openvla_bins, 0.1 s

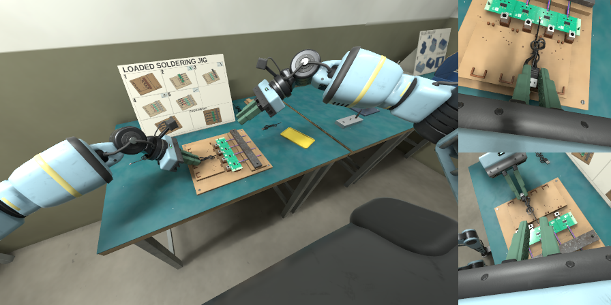R 39 -109 481, -75 52 39, -14 -72 68, 17. L -118 26 532, 65 27 71, 41 66 -63, 13. Base. Head -23 46. Camera 449, 0 -69 -72

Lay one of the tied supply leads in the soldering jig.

128 128 128 128 128 128 39 129 129 129 128 129 127 0 128 128 128 128 128
